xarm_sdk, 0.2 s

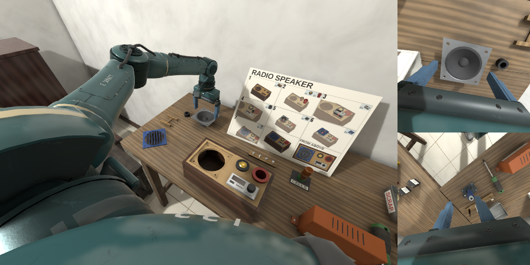R 334 -435 1063, 1 0 -100, 36 93 1, 49. L 583 380 876, 0 0 -100, 4 100 0, 110. Base. Head 37 45. Camera 94 49 1320, 56 43 -71, 61 -80 0
right.set_servo_cartesian([334.2, -435.2, 1063.1, 179.6, 0.3, 158.7])
right.set_gripper_position(377)
left.set_servo_cartesian([582.7, 379.6, 876.3, 179.8, 0.1, 177.5])
left.set_gripper_position(850)
base.move(0.0, 0.0, 0.0)
head.move(37.3, 45.0)

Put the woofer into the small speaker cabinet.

right.set_servo_cartesian([334.3, -435.0, 1063.2, 179.6, 0.3, 158.7])
left.set_servo_cartesian([580.4, 378.3, 858.5, 179.8, 0.2, 178.3])
base.move(0.1, -0.1, 0.0)
